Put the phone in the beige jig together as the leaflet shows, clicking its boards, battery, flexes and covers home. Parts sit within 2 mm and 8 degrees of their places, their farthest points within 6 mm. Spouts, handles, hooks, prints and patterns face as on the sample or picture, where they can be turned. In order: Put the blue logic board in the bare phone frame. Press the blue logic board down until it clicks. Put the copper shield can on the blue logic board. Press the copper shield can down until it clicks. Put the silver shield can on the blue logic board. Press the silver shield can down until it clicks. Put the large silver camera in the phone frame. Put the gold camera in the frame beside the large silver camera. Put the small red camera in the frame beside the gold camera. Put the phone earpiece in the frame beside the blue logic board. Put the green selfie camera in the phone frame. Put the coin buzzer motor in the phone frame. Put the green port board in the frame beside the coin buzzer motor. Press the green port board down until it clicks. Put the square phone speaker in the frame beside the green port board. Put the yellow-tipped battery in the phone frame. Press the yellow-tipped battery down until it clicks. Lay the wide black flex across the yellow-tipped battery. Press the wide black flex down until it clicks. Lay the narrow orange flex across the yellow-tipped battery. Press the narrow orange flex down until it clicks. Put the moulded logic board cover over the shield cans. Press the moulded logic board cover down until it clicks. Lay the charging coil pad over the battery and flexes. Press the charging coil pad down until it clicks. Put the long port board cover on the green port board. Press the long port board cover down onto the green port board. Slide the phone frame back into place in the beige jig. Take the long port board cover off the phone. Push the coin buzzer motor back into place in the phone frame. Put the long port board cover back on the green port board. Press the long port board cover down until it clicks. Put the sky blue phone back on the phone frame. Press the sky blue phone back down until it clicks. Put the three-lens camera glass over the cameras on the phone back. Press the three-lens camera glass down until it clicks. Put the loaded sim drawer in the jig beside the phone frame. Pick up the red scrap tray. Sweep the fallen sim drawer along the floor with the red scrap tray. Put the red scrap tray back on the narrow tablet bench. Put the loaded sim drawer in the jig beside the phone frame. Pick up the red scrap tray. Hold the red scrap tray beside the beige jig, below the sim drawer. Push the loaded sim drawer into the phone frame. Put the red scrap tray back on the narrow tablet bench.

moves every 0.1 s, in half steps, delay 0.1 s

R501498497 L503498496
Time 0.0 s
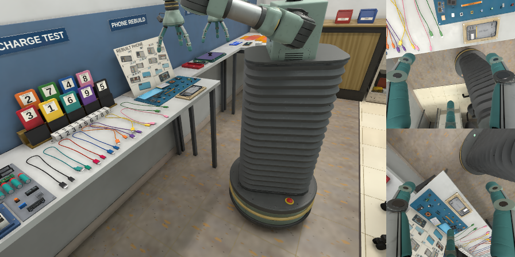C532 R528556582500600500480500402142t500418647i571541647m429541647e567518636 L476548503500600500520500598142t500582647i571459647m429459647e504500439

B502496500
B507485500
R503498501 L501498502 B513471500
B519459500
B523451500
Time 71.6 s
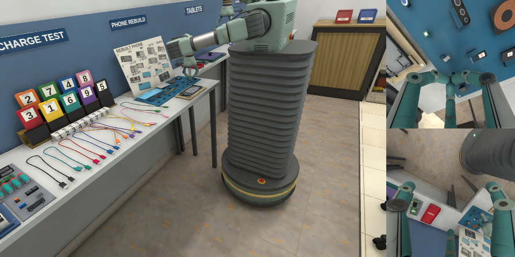C532 R553556646500600500446500416142t500418647i571541647m429541647e608518684 L485618592500600500416500554005t500511633i510495633m491495633e475554522

L480490392
L477492383
L475500379
L476506381
L478510389
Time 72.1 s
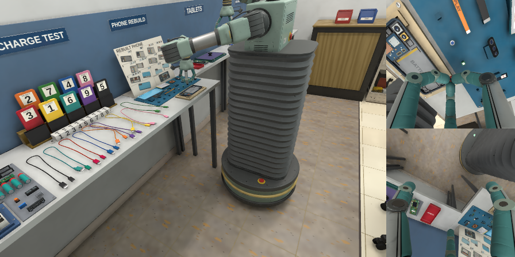C532 R553556646500600500446500416142t500418647i571541647m429541647e608518684 L480617568500600501416500554005t500511633i510495633m491495633e472552498

L482510400
L485508424
L491506446
L495502471
hold
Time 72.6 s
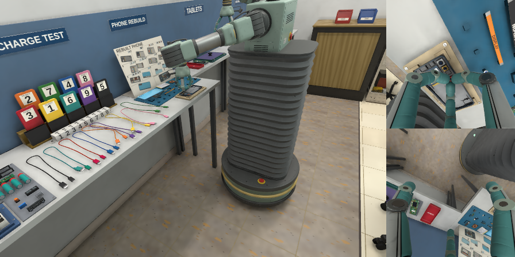C532 R552556646500600500446500416142t500418647i571541647m429541647e608518684 L476619547500600501416500554005t500511633i510495633m491495633e476551477

hold
hold
hold
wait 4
L503498501
hold
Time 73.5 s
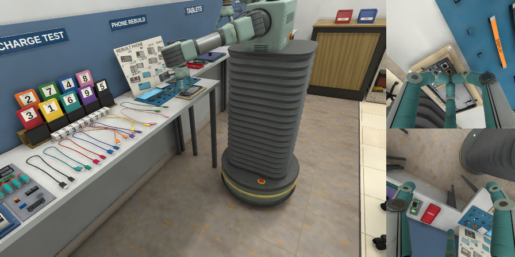C532 R552556646500600500446500416142t500418647i571541647m429541647e608518684 L476620545500600500416500554005t500511633i510495633m491495633e476551475

L503498501
hold
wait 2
L502504499
L500508500
L501510502
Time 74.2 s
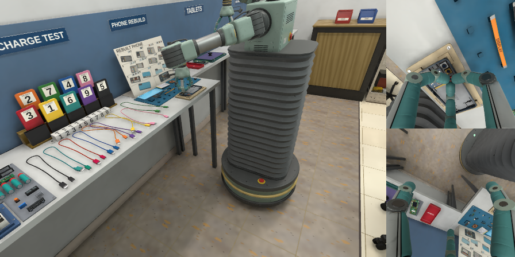C532 R552556646500600500446500416142t500418647i571541647m429541647e608518684 L476620546500600500416500554005t500511633i510495633m491495633e476551476

L501508502
hold
hold
hold
L504498498500502500500
hold
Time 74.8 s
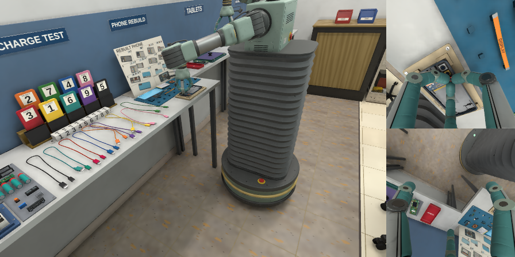C532 R552556646500600500446500416142t500418647i571541647m429541647e608518684 L476622546500600500416500554005t500511633i510495633m491495633e476552476

hold
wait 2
Lt500499499i499501499m501501499
Lt500500499i499500500m501500500
Lt500502500i501499500m499499500
Lt500503500i503498500m497498500
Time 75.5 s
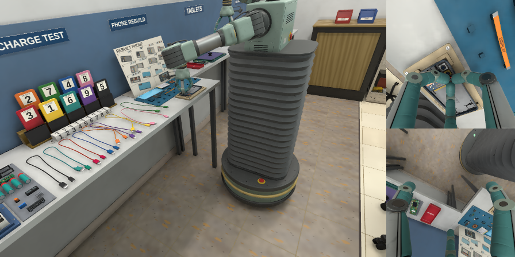C532 R552556646500600500446500416142t500418647i571541647m429541647e608518684 L476622546500600500416500554005t500511633i510495633m491495633e476552476

Lt500504501m496498500
Lt500503500
hold
hold
L501494497
L502486499
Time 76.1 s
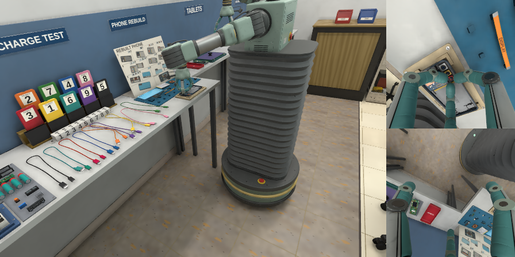C532 R552556646500600500446500416142t500418647i571541647m429541647e608518684 L476622546500600500416500554013t500515633i512493633m488493633e476552476

L502476499
L502470499
L501474497
L502484499
Lt500499500
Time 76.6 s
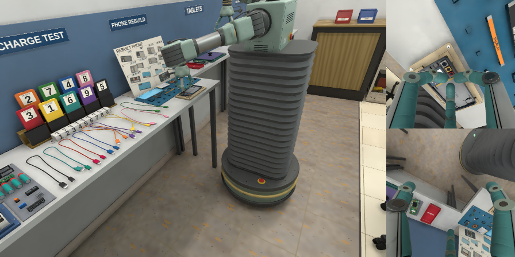C532 R552556646500600500446500416142t500418647i571541647m429541647e608518684 L476618546500600500416500554013t500515633i513493633m487493633e476550476

hold
hold
hold
L500496509499504503500t500508500i507496500m493496499
L500494521498512505500t500517500i514492500m486492499
L501492538497520506500t500519505i520488509m480488509
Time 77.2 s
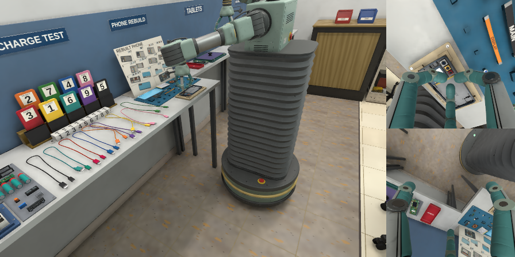C532 R552556646500600500446500416142t500418647i571541647m429541647e608518684 L476617547499600500417500556020t500518633i516491633m485491633e476550476

L500490550498526508500t500521513i521488514m479488514
L500486562497532511500t500516513
L499486569498536513500
L499486573498538513500
L499488573498538513500
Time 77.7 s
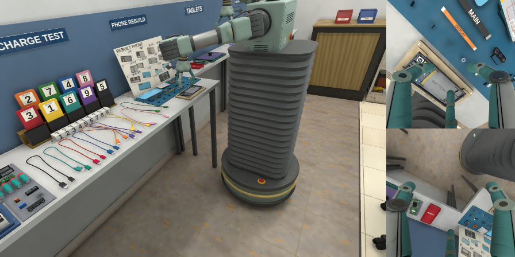C532 R552556646500600500446500416142t500418647i571541647m429541647e608518684 L475615560492600499433495574073t500544647i539478647m461477646e472548490

L497490574498538513500
L498494572501538513500
L498496572501538513500
L497496570502538512500
L499496564502534512500
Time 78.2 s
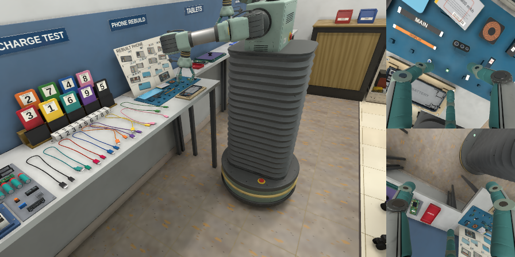C532 R553556646500600500446500416142t500418647i571541647m429541647e608518684 L474614578481598502459491591074t500545647i539478647m461477646e471545507

L499496556503530510500
L500498541502522508500
L499498528503516505500
L501498515502510504500
hold
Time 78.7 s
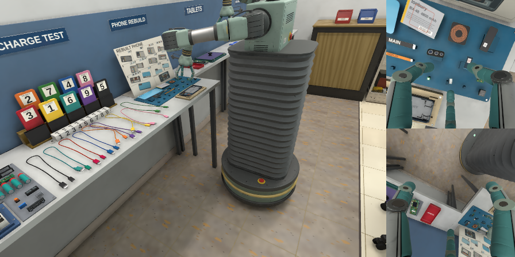C532 R553556646500600500446500416142t500418647i571541647m429541647e608518684 L473614589476597507479487597074t500545647i539478647m461477646e472544517

hold
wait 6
L500498496
hold
hold
hold
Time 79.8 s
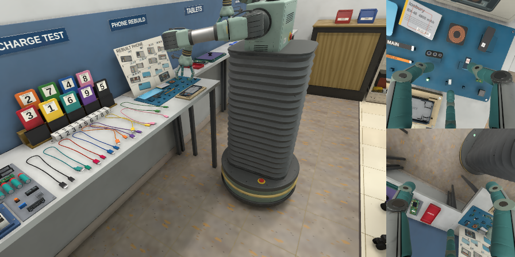C532 R553556646500600500446500416142t500418647i571541647m429541647e608518684 L473614590475597508480487597074t500545647i539478647m461477646e472544517

L501510497
L502520499
L502528499
L502524499
L501514497
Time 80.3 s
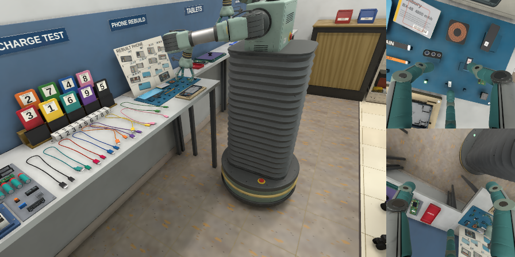C532 R553556646500600500446500416142t500418647i571541647m429541647e608518684 L473618590476597508480487597074t500545647i539478647m461477646e472546518

L501504497
L496498500
L491498500
L488498502
L486498503
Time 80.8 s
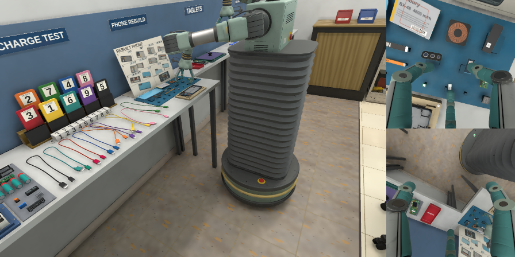C532 R553556646500600500446500416142t500418647i571541647m429541647e608518684 L472619590475597508480487597074t500545647i539478647m461477646e472547518

L486498503
L486498503
L486498503
L486496503
L486496503
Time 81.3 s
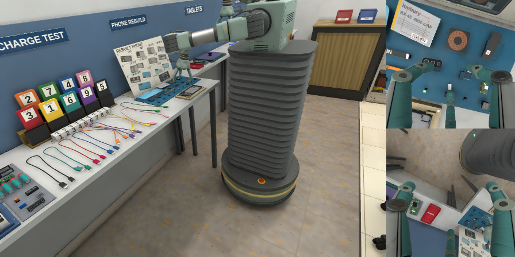C532 R553556646500600500446500416142t500418647i571541647m429541647e608518684 L468619591476597508480487597074t500545647i539478647m461477646e472547518

L486498503
L488498502
L488498502
hold
L497494499
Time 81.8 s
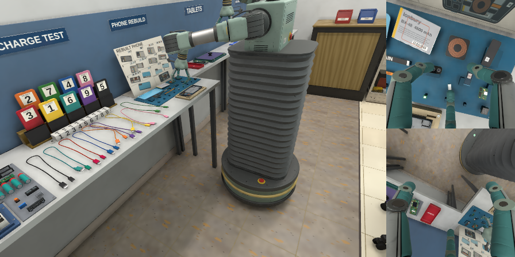C532 R553556646500600500446500416142t500418647i571541647m429541647e608518684 L465619592476597508480487597074t500545647i539478647m461477646e473547519

L503484496
L507472496
L507464496
L505466497
L501476497
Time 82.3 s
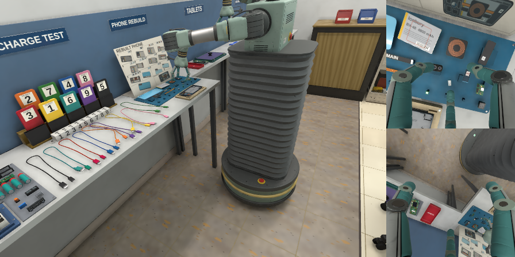C532 R553556646500600500446500416142t500418647i571541647m429541647e608518684 L466615592475597508480487597074t500545647i539478647m461477646e472544519

hold
hold
hold
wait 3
L504498498499494498500t500494493i493504491m508505490
L505500497500488496500t500489490i489506487m511507486
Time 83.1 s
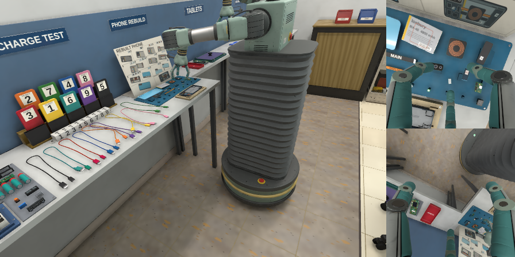C532 R553556646500600500446500416142t500418647i571541647m429541647e608518684 L466613592475597508480487597073t500544647i539478647m461478646e472543518

L507504496499482494500t500488487i490506487m511506488
L507506496497478490500t500489491i491505493m510505494
L511508494498472488500i491505497m510505498
L511508496499468485500t500496499i490506500m511506500
L512510493499464485500t500497500i490506500m509505500
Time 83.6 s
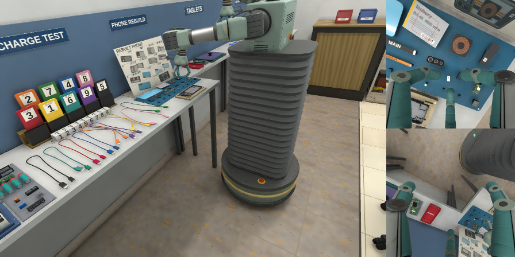C532 R553556646500600500446500416142t500418647i571541647m429541647e608518684 L467614592481598503465490593039t500528633i524486633m477486633e472544521

L512510493500464484500t500495500i496503500m504503500
L512510493501464486500t500493500i496502500m503502500
L512510493501466486500t500495500i498501500m501501500
L511508494502470487500t500496500
L511506494502474487500t500496500
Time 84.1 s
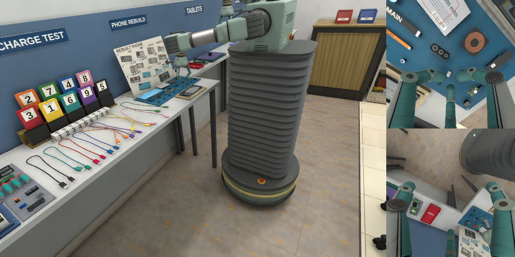C532 R553556646500600500446500416142t500418647i571541647m429541647e608518684 L470617591494600499437497578020t500521633i515492633m486491633e473548521

L508506493501478490500t500499499i497501499m502502499
L505502497502484495500t500498498i496502497m504503497
L504500498501492497500t500499499i499501499m501501499
Lt500498501i502499501m499499501
L503498496
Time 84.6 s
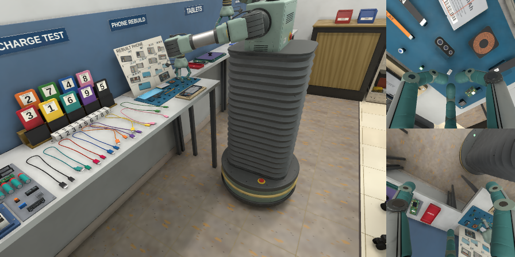C532 R553556646500600500446500416142t500418647i571541647m429541647e608518684 L472619590500600500427500569014t500518631i512493631m488493631e474551520

hold
hold
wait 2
L501506497
L501516497502502499500
L501526497
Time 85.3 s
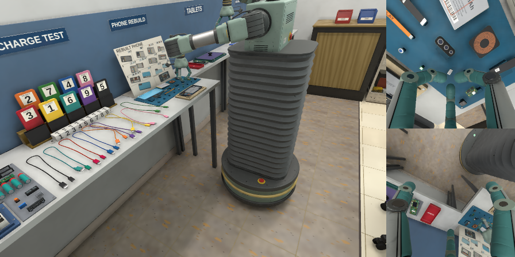C532 R553556646500600500446500416142t500418647i571541647m429541647e608518684 L472619590500600500427500569017t500516633i514492633m486492633e474551520

L501526497500502500500
L502522499e507524505
L502516499500502500500
L502508499
hold
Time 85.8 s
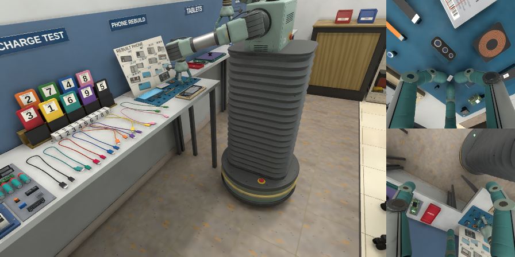C532 R553556646500600500446500416142t500418647i571541647m429541647e608518684 L472625590500600500428500570017t500516633i514492633m486492633e475556520

hold
L501498497
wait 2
Lt500495500i495503500m505503500
hold
Lt500495500
Lt500495500i495503500m505503500
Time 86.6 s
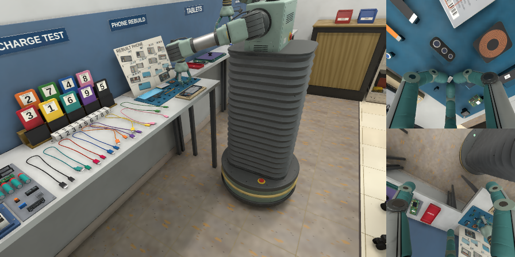C532 R553556646500600500446500416142t500418647i571541647m429541647e608518684 L472625590500600500429500570010t500513633i511493633m489494633e475556520

Lt500499498i498501498m502501498
Lt500498497i496502496m505502496
hold
Li496502497
Li496502498
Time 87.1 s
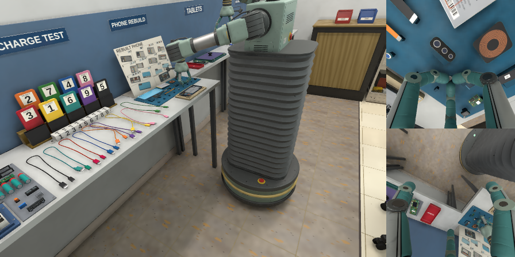C532 R553556646500600500446500416142t500418647i571541647m429541647e608518684 L472625590500600500429500570008t500512632i511494632m490495633e475556520

hold
hold
L501494497
L501492497
L501482497
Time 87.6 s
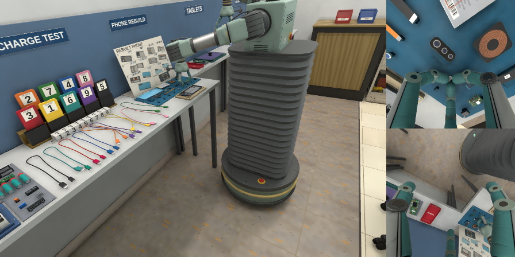C532 R553556646500600500446500416142t500418647i571541647m429541647e608518684 L472625590500600500429500570008t500512632i511494633m490495633e475556520

L502474499
L502466499
L502466499
L501476497
hold
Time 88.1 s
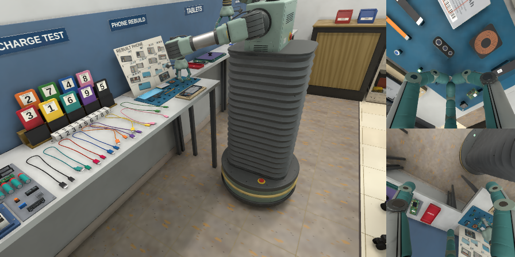C532 R553556646500600500446500416142t500418647i571541647m429541647e608518684 L472620590500600500429500570008t500512632i511494633m490495633e474553520

hold
hold
L504496482501502502500
L505494463501506502500
L509492438500510500500
L511490421500512500500
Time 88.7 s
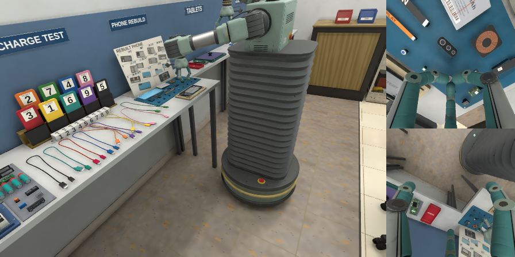C532 R553556646500600500446500416142t500418647i571541647m429541647e608518684 L472619587500600500430500571008t500512632i511494633m490495633e473552517

L515490403500516500500
L516490391500518500500
L517492386499518498500
L518496383499518498500
L518504383499518498500t500498499i496501498m506502496
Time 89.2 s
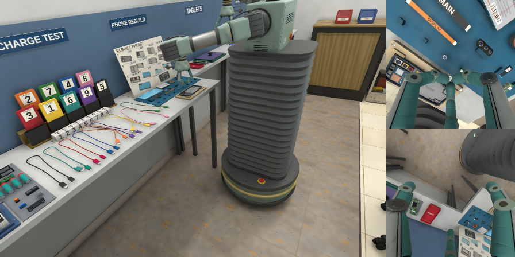C532 R553556646500600500446500416142t500418647i571541647m429541647e608518684 L475617566499600500439499579008t500512632i511494633m490495633e472550495

L517508386500518500500
L517510397500516500500
L515510412500514500500
L513508431499512498500
L508504452499508498500
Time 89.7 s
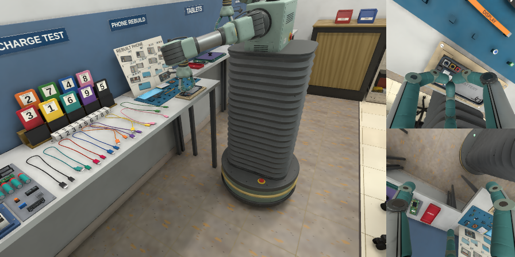C532 R553556646500600500446500416142t500418647i571541647m429541647e608518684 L479619541500600501451499587008t500512633i510493633m491494633e477548471

L503500473
L503498489498502501500
hold
hold
hold
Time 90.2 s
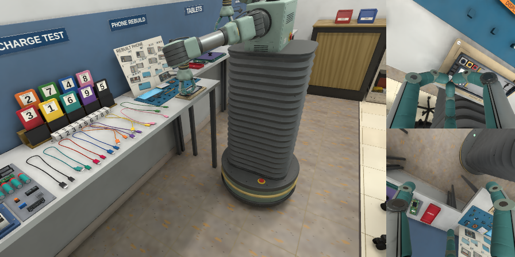C532 R552556646500600500446500416142t500418647i571541647m429541647e608518684 L480620534500600500454500589008t500512633i511493633m491494633e479547465

Li496503497m504503496
hold
hold
hold
hold
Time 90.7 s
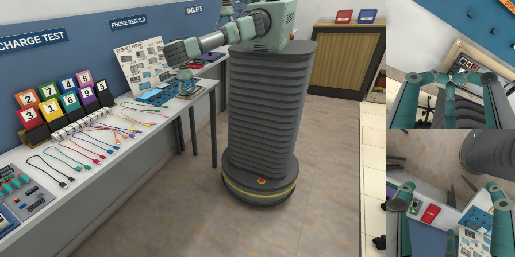C532 R552556646500600500446500416142t500418647i571541647m429541647e608518684 L480620534500600500454500589008t500513633i511494633m491495632e479547465

L501498502m503503498
hold
hold
hold
L502504499
L503510501
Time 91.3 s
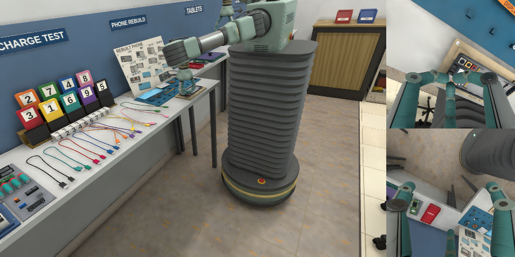C532 R552556646500600500446500416142t500418647i571541647m429541647e608518684 L480620534500600500454500589008t500513633i511494633m491495632e479547465

L503512501
L503508501
L502504499
L502500499
hold
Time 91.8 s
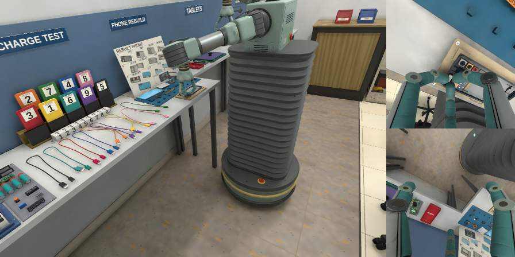C532 R552556646500600500446500416142t500418647i571541647m429541647e608518684 L480622535500600500454500589008t500513633i511494633m491495632e479548466

hold
Lt500498499i498502499m502501499
Lt500501500i499500500m500499500
Lt500502500i501499500m499499500
Lt500503500i503498500m497498500
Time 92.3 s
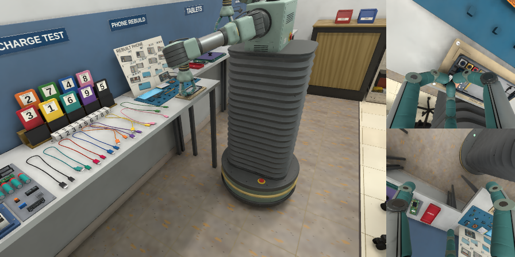C532 R552556646500600500446500416142t500418647i571541647m429541647e608518684 L480622535500600500454500589008t500513633i510494633m490495632e479548466

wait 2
Lm498499500
hold
L502492499
L502484499i501500500
L502476499
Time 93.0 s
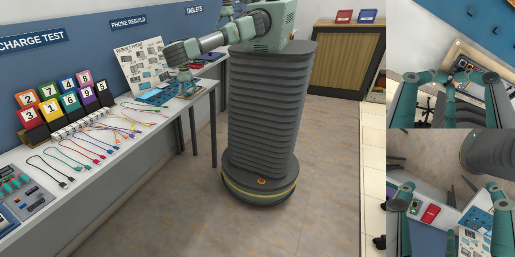C532 R552556646500600500446500416142t500418647i571541647m429541647e608518684 L480622535500600500454500589015t500516633i513492633m487493632e479548466

L502472499
L502476499
L502484499t500499499
hold
hold
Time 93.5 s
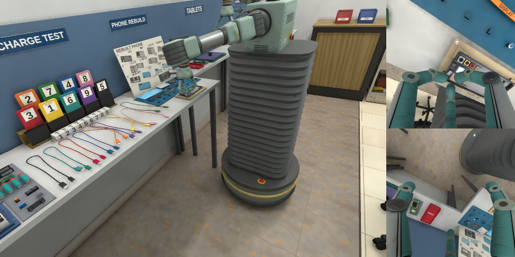C532 R552556646500600500446500416142t500418647i571541647m429541647e608518684 L480617535500600500454500589015t500516633i514492633m487493632e479546465

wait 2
L503482496499500498500t500509500i507496500m493495500
L506468490496500497500t500517501i514491501m485491501
L513468477487500493500t500518505i520488510m479488510
L518482463478500489500t500523513i523486514m477487514
L521496454472500486500t500526512i524486511m476486511
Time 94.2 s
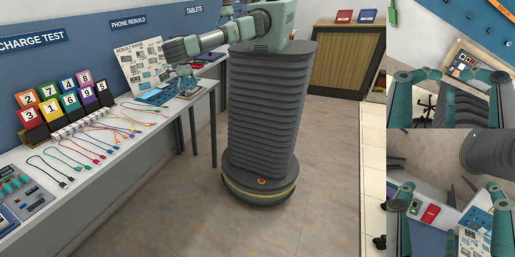C532 R552556646500600500446500416142t500418647i571541647m429541647e608518684 L481613533502600497454504589044t500530634i526485636m474485635e479544465

L521502454472500486500t500521508i517490505m483490505
L517508465477500487500t500512502
L513512477484500493500
L506512490t500502499
L504510495t500501500
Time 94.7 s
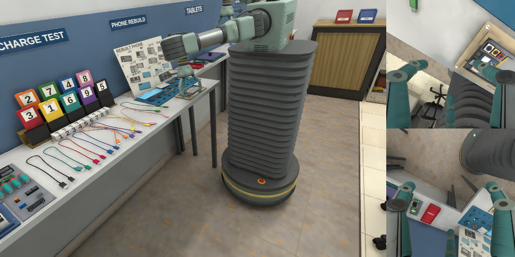C532 R552556646500600500446500416142t500418647i571541647m429541647e608518684 L485614523512597478455525586099t500557647i550471647m450471647e478542467

hold
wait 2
L501500497t500502500
hold
hold
L501498497
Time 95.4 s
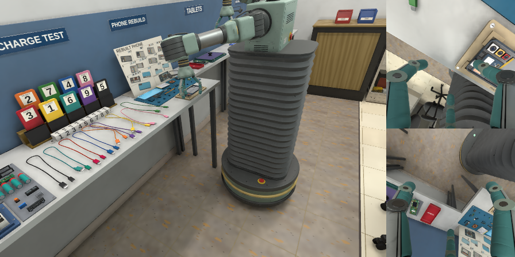C532 R553556646500600500446500416142t500418647i571541647m429541647e608518684 L485615523511597477456525586099t500557646i550471647m450471647e478543467

L501490497
L501482497
L502474499
L502472499t500499500
L502478499
hold
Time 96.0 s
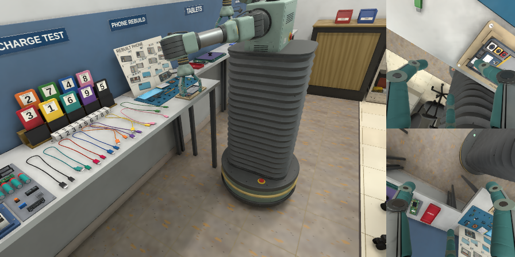C532 R552556646500600500446500416142t500418647i571541647m429541647e608518684 L485612523512597477456526586100t500559647i550471647m450471647e478541467

hold
hold
hold
L499500514503494501500t500492500i493504500m507504500
L495504532505490502500t500488500i490506500m510506500
L492506548506486503500i490506500m510506500
